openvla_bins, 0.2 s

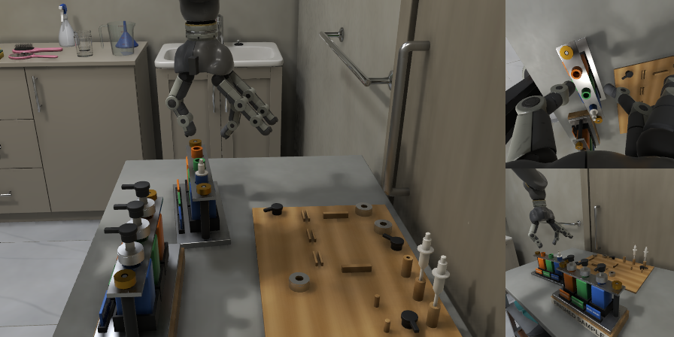R -90 -84 1047, 3 92 40, 97 6 -22, 52, tips 0 -39 176, 30 124 157, 0 36 178, -30 124 157. Camera 537, 0 -91 -42

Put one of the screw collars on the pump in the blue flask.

147 141 98 127 66 100 88 128 128 128 128 128 128 128 128 128 128 127 128
